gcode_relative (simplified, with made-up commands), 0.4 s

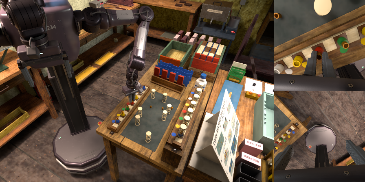R 443 -12 495, 0 0 -100, 0 -100 0, 110. L 270 369 68, 0 0 -100, 10 -99 0, 11. Base. Camera 986 46 864, -66 33 -68, 43 90 2

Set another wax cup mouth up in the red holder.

T1 G91 G1 X-0.3 Y-0.4 Z0.1
T2 G91 G1 X-0.6 Y0.6 Z-6.3 A0.0 B0.0 C0.0 S8.7
